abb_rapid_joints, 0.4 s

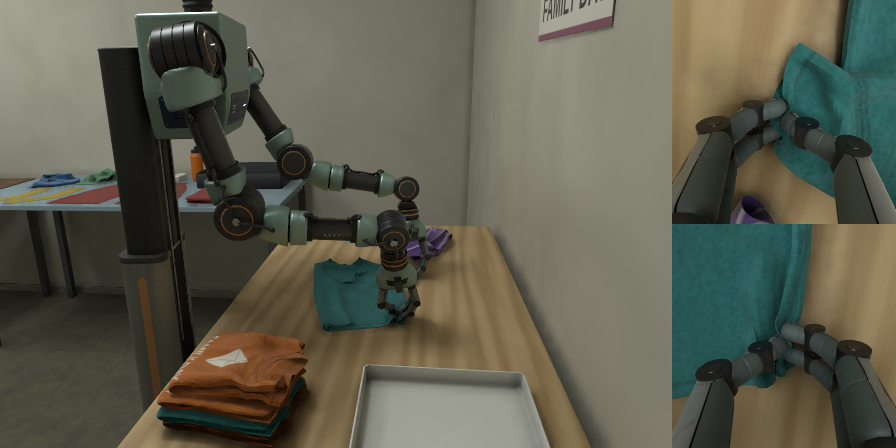R joints 8 -6 78 11 -79 -2, 486 -121 18, 11 30 -95, 99 1 12, 0, tips 0 -5 142, 12 6 144, -12 6 145. L joints 25 -5 55 7 -75 0, 560 144 17, 8 -20 -98, -100 0 -8, 0, tips 0 4 142, 12 -6 144, -12 -7 144. Torso joints 856. Base. Camera 344 -1243 565, 0 96 -28, 100 -1 -3
T_ROB_R: MoveAbsJ [8.2,-6.5,77.5,11.1,-78.8,-2.3], vmax, fine, tool0;
T_ROB_R: g_MoveTo 0.0;
T_ROB_R: Set_thumb [0.0,-4.9,142.3];
T_ROB_R: Set_index [11.5,6.0,144.4];
T_ROB_R: Set_middle [-11.5,6.4,144.7];
T_ROB_L: MoveAbsJ [25.1,-5.2,55.2,6.7,-75.2,0.2], vmax, fine, tool0;
T_ROB_L: g_MoveTo 0.0;
T_ROB_L: Set_thumb [0.0,4.3,142.1];
T_ROB_L: Set_index [11.5,-6.2,144.4];
T_ROB_L: Set_middle [-11.5,-6.6,144.4];
Set_torso [856.3];
Set_base [0.0,0.0,0.0];

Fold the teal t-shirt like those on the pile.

T_ROB_R: MoveAbsJ [7.4,-6.6,78.2,10.9,-78.8,-2.4], vmax, fine, tool0;
T_ROB_R: Set_thumb [0.0,8.1,135.4];
T_ROB_R: Set_index [11.5,-4.9,139.6];
T_ROB_R: Set_middle [-11.5,-5.5,139.9];
T_ROB_L: MoveAbsJ [24.2,-5.3,56.3,6.6,-75.4,0.2], vmax, fine, tool0;
T_ROB_L: Set_thumb [0.0,-7.6,136.2];
T_ROB_L: Set_index [11.5,4.6,140.0];
T_ROB_L: Set_middle [-11.5,4.7,140.0];
Set_base [0.1,0.0,0.0];
